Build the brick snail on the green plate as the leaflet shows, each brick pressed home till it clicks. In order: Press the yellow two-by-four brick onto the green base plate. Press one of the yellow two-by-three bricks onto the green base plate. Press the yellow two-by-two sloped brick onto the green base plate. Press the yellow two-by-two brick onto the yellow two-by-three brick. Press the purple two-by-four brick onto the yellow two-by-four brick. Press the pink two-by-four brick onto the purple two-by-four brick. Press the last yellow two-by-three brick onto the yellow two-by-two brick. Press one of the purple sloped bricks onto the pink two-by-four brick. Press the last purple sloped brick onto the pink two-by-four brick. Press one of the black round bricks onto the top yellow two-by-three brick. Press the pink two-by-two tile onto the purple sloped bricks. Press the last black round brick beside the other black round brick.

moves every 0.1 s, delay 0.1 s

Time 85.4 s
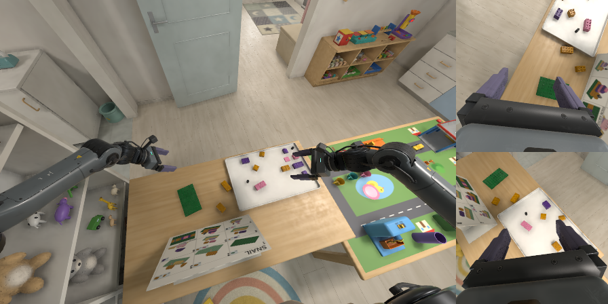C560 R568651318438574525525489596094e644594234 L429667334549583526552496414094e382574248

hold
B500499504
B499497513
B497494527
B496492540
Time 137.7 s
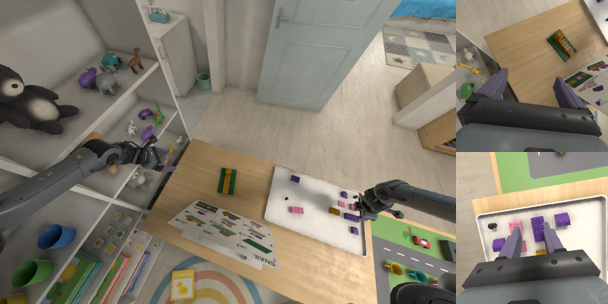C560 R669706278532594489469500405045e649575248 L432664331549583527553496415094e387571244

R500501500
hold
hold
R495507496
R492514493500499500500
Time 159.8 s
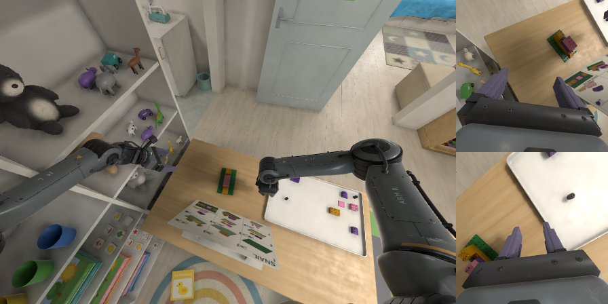C560 R559696307523595520566500425045e607589293 L432664331549583527553496415094e387571244

R562501483500524500500e543490475
R561502483500523500500e542490472
R561502482500523499500
R561502482500523499500
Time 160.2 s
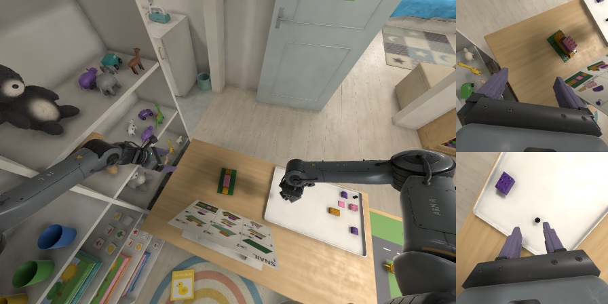C560 R586697299529595511535500406045e626585281 L432665331549583527553496415094e387571244

R561503483500522499500
R561504483500521499500
R560505483500521500500
R559506483500520500500
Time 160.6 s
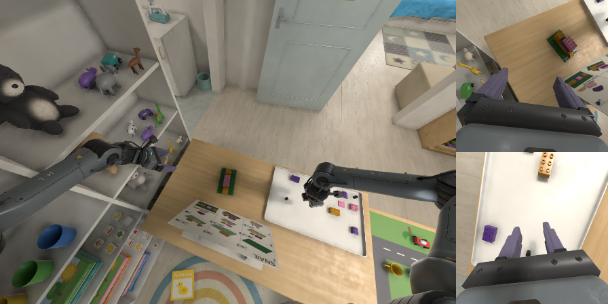C560 R613699292532595500502500400045e640580265 L432664331549583527553496415094e387571244

R558508483500519499500
R552509485500516500500
R543510488500513500500
R530510492500508500500
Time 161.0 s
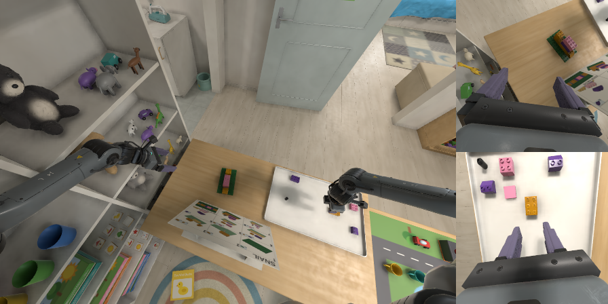C560 R637702285531595492475500403045e645577255 L432664331549583527553496415094e387571244

R517510496500504500500
R508507497
R502504499
hold
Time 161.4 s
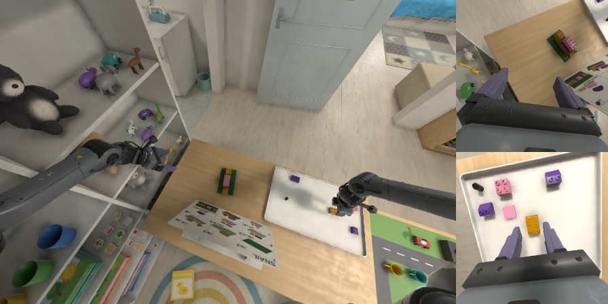C560 R644706283531595490470500405045e645578255 L431664331549583527553496415094e387571245

hold
hold
R500508500500501500500
R500516500e493507512
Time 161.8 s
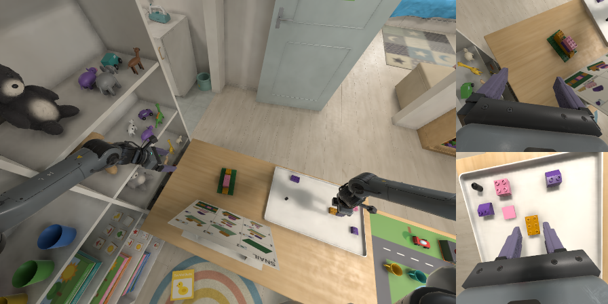C560 R644707283531595490469500405045e645579256 L432664331549583527553496415094e387571245

R500520500
R499520501
R500517499
R500512499
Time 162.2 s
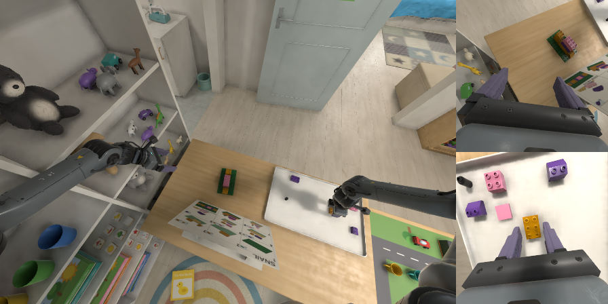C560 R644716283531595489469499405045e641584261 L431665331549583527553496415094e387571245

R500506500
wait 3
R500500500500500500460
R500500500500500500460
R500500500500500500460
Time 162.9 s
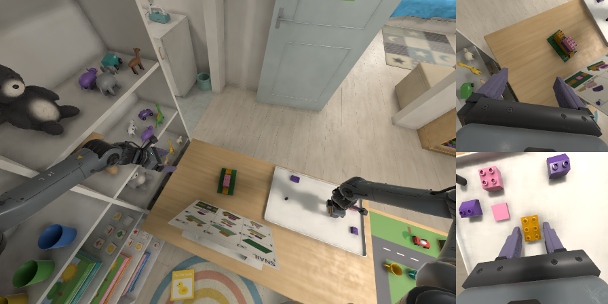C560 R644718283531595490469500405045e641585262 L432665331549583527553496415094e387571245

hold
R500500500500500500465
hold
hold
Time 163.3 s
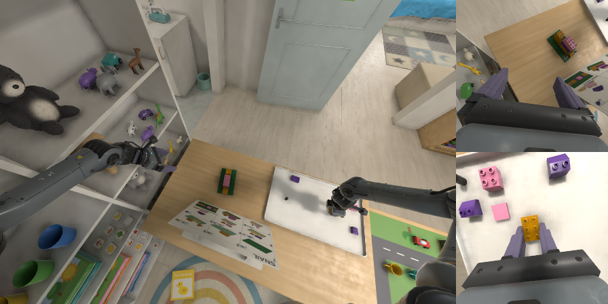C560 R644718283531595490469500405031e641585262 L432665331549583527553496415094e387571245

hold
R500488500
R498476501
R485471507500495500500
R467473513500489500500
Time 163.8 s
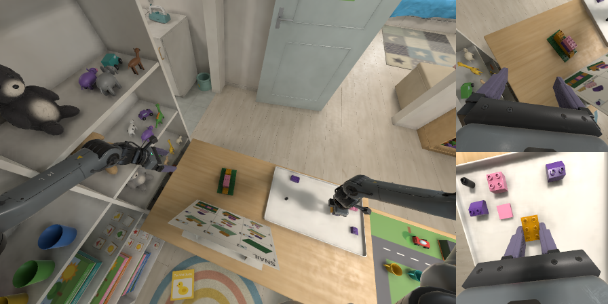C560 R641709284531595491472500404031e644580258 L432665331549583527553496415094e387571245

R452479519500484500500
R444485523500481500500
R441488525500480499500e480506532
R440490525500479499500
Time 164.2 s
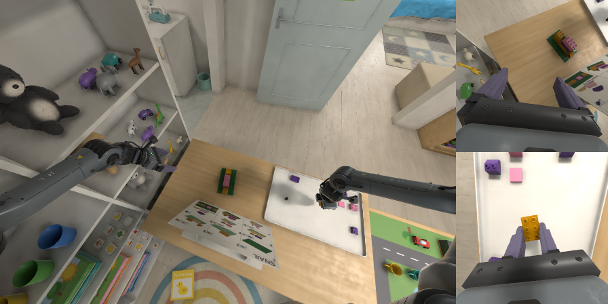C560 R618702293532595500498500400031e639581266 L432665331549583527553496415094e387571245

R440492525500479500500
R440494523499478500500
R439494524500477500500
R439495525500477500500e462506533
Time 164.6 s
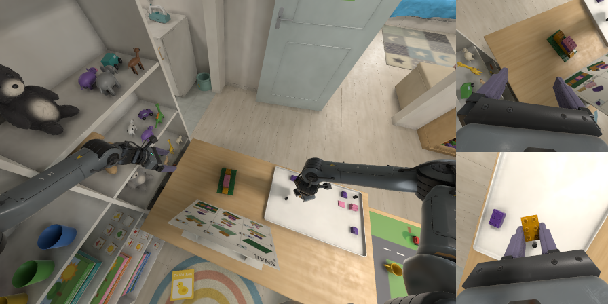C560 R592698304531595510532500405031e625585281 L432665331549583527553496415094e387571245

R440495525500477500500e459505531
R439496524500477500500e458504528
R439497524500477500500
R439497524500477500500
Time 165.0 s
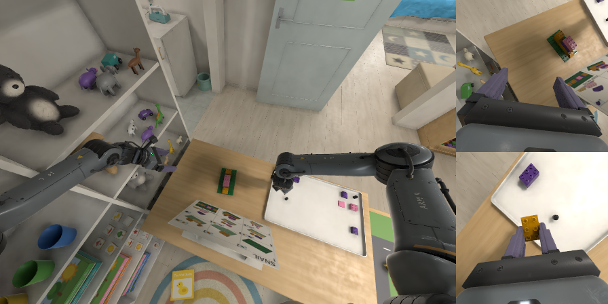C560 R565697314526594520563500422031e606587294 L432665331549583527553496415094e387571245

R439498524500477501500
R439498523500477501500
R438499523500478500500e454499514
R438500524501479500500
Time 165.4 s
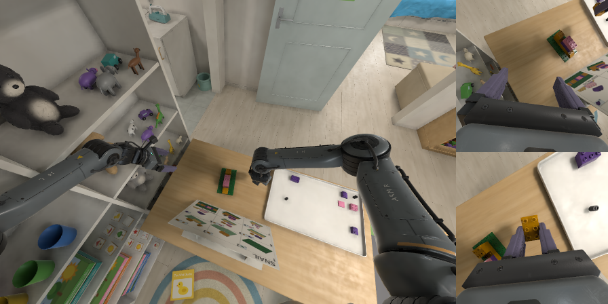C560 R538696324517595527585499448031e587588300 L432665331549583527553496415094e387571245

R439501524501480500500
R441503522500481500500
R446504520500483501500
R454506516500487501500
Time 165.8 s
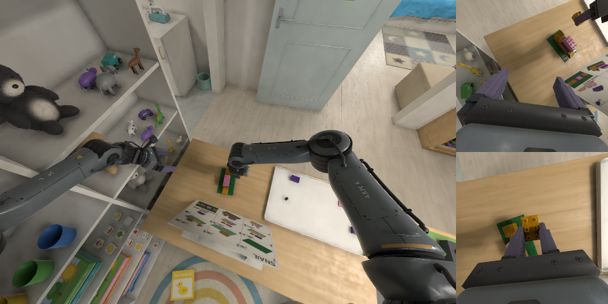C560 R512697334509595531597500475031e566590302 L431664331549583527553496415094e387571245

R469508511500491500500
R481508507500495500500
R492506504
R497503501
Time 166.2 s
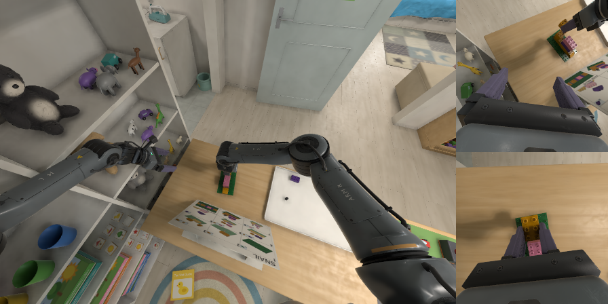C560 R502700338506595532599500483031e557592300 L432665331549583527553496415094e387571245

hold
hold
hold
R501504500
R501508500
